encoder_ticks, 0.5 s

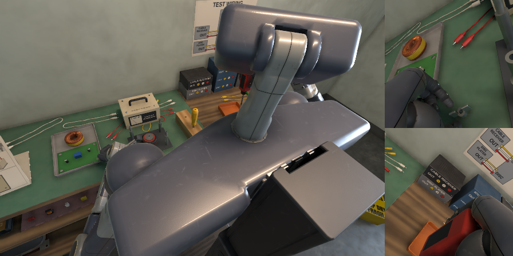R joints 84 79 -47 112 81 -100 19, 396 -374 321, 0 0 -100, 100 0 0, 36, tips 15 13 124, 20 64 127, 3 63 127, -13 57 123, -28 56 109. L joints 84 36 -105 113 4 -75 55, 447 257 19, 5 0 -100, -92 -38 -5, 12, tips 15 -28 124, 15 -66 126, 6 -44 73, -10 -40 63, -21 -39 59. Torso joints 531. Base. Camera -118 230 789, 57 -38 -73, -48 -87 8
3004,2949,1518,3324,2967,912,2262,36,15,13,124,20,64,127,3,63,127,-13,57,123,-28,56,109,3003,2453,856,3333,2088,1189,2675,12,15,-28,124,15,-66,126,6,-44,73,-10,-40,63,-21,-39,59,531,0,0,2048

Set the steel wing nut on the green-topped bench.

3004,2951,1520,3323,2969,911,2263,21,19,49,115,20,41,118,4,51,121,-13,57,123,-28,56,109,2973,2462,908,3363,2114,1142,2660,12,15,-28,124,15,-65,125,6,-44,74,-10,-40,66,-21,-39,60,531,0,0,2048
